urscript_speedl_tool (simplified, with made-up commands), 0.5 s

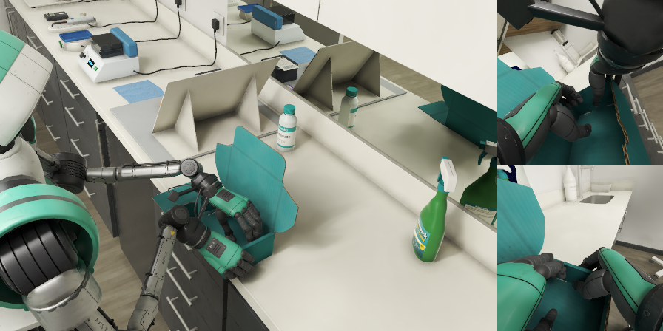R 41 922 899, 48 77 42, 69 -3 -72, 4, tips 16 36 124, 21 55 125, 4 55 125, -12 53 121, -27 52 110. L 28 903 952, 36 89 -27, -72 45 53, 47, tips 15 -16 124, 21 -78 125, 4 -78 125, -13 -78 122, -28 -80 109. Base. Camera 956, 3 58 82, 100 -5 0

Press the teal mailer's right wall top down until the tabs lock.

right: speedl(in_tool([0.000, 0.000, 0.000, 0.00, 0.00, 0.00]), a=5)
right: rq_move(255)
right: set_thumb([0.000, 0.000, 0.000])
right: set_index([0.000, 0.000, 0.000])
right: set_middle([-0.001, 0.003, 0.002])
right: set_ring([0.000, 0.000, 0.000])
right: set_little([0.000, 0.000, 0.000])
left: speedl(in_tool([0.012, -0.051, -0.047, 0.00, 0.00, 0.00]), a=5)
left: rq_move(130)
left: set_thumb([0.000, 0.000, 0.000])
left: set_index([0.000, 0.000, 0.000])
left: set_middle([0.000, 0.000, 0.000])
left: set_ring([0.000, 0.000, 0.000])
left: set_little([0.000, 0.000, 0.000])
set_base([0.000, 0.000, 0.000])
